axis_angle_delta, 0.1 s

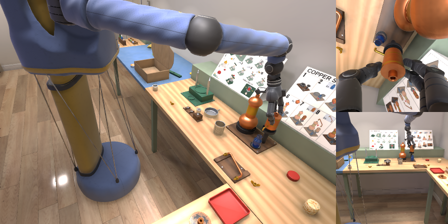R 1041 -316 186, 27 -21 -94, 63 77 0, 49, tips 0 -35 176, 15 37 178, -15 36 178. Base. Camera 487 -1094 765, 1 81 -59, 100 2 4

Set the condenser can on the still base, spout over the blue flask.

position: 0.0 0.0 -0.1; rotation: 0.60 -0.65 0.46 0.1; gripper: 3.4; thumb: 0.0 1.9 -0.5; index: 0.0 -1.6 -0.4; middle: 0.0 -1.5 -0.3
base: 0.0 0.0 0.0
